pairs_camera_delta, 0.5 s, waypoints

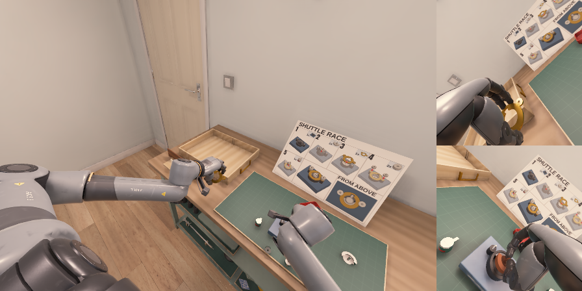R 264 287 582, 0 82 57, 54 -49 69, 0, tips 17 38 107, 25 54 109, 6 44 68, -13 40 60. L -10 131 706, 12 58 81, -65 66 -38, 51, tips 17 -12 124, 27 -80 125, 6 -80 125, -14 -43 57. Camera 1440, 0 -82 -57

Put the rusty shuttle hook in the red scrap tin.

R: position x=+0 y=-8 z=-6 rotation rx=-0.1 ry=+0.0 rz=+0.0 thumb thumb_x=+1 thumb_y=+4 thumb_z=-1 index index_x=-1 index_y=-3 index_z=-2 middle middle_x=+0 middle_y=+0 middle_z=-5 ring ring_x=+0 ring_y=+1 ring_z=-4 | L: position x=+0 y=+0 z=+0 grip=-15 thumb thumb_x=+0 thumb_y=-12 thumb_z=-1 index index_x=+0 index_y=+4 index_z=+0 middle middle_x=+0 middle_y=+6 middle_z=-1 ring ring_x=+0 ring_y=-1 ring_z=+0
